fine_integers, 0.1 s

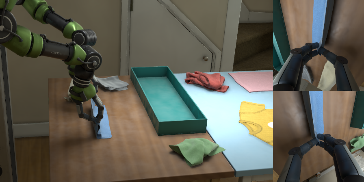R 261 -150 76, 41 -1 -91, 91 -1 41, 0, tips 0 -9 145, 12 4 146, -12 4 146. L 263 80 77, 40 0 -92, -92 1 -40, 0, tips 0 8 145, 12 -7 147, -12 -6 146. Base. Camera 127 -1543 788, 18 90 -39, 98 -18 4
26128,-15018,7603,20059,19742,4192,0,0,-915,14496,1151,428,14598,-1151,418,14612,26274,7995,7732,-19820,20090,-4152,0,0,770,14475,1152,-667,14651,-1151,-592,14648,0,0,0

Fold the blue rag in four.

24597,-15003,6183,19988,19816,4333,0,0,361,13898,1152,-430,14147,-1151,-538,14182,24603,7986,6314,-19895,19968,-4250,0,0,-478,13883,1152,409,14193,-1152,401,14221,-7,-1,0
